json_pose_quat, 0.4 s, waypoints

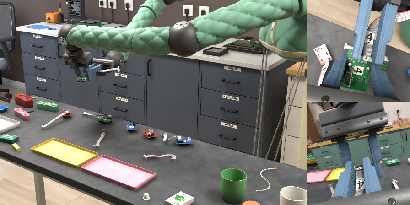R 919 -117 1015, 59 80 2, 80 -59 -1, 16. L 936 -102 991, -24 -32 -92, -81 59 0, 39. Camera 942 1724 1521, -15 -93 -34, -99 16 0
{"right": {"position": [0.919, -0.117, 1.015], "rotation": [0.324, -0.626, -0.313, -0.637], "gripper": 0.016}, "left": {"position": [0.936, -0.102, 0.991], "rotation": [0.183, 0.443, -0.873, 0.092], "gripper": 0.039}}

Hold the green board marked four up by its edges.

{"right": {"position": [0.919, -0.117, 0.999], "rotation": [0.324, -0.627, -0.313, -0.635], "gripper": 0.000}, "left": {"position": [0.936, -0.101, 0.993], "gripper": 0.029}}
